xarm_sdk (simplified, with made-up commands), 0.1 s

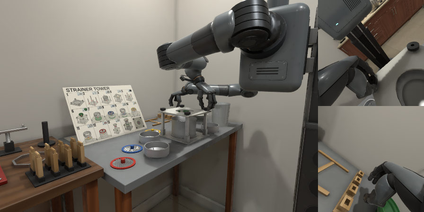R 698 -375 106, 24 -4 -97, 96 -12 24, 38, tips 16 20 123, 26 74 125, 6 74 125, -13 40 66. L 348 -133 158, -1 -2 -100, 98 -21 -1, 21, tips 16 -29 123, 25 -67 125, 6 -65 124, -13 -42 56. Base. Camera -35 775 312, 60 -79 -15, -80 -61 0
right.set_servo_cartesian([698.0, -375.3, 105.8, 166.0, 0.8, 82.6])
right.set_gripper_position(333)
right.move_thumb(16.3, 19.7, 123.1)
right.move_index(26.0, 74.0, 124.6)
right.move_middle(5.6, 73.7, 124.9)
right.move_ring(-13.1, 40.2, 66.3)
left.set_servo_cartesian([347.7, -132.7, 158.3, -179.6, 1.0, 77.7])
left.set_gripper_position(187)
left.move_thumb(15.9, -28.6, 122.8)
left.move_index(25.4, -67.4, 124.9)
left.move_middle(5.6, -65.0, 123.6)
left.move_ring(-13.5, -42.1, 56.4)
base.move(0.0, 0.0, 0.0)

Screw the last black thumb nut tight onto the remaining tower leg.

right.set_servo_cartesian([698.2, -374.5, 106.0, 166.0, 0.8, 82.6])
right.set_gripper_position(331)
right.move_thumb(16.4, 19.3, 123.4)
right.move_index(25.9, 74.1, 124.6)
right.move_middle(5.6, 73.6, 124.9)
right.move_ring(-13.3, 40.2, 66.4)
left.set_servo_cartesian([348.8, -130.8, 157.6, -179.4, 0.8, 69.1])
left.set_gripper_position(56)
left.move_thumb(18.1, -41.1, 119.9)
left.move_index(24.3, -56.0, 121.8)
left.move_middle(5.6, -61.5, 122.1)
left.move_ring(-13.5, -43.1, 56.4)
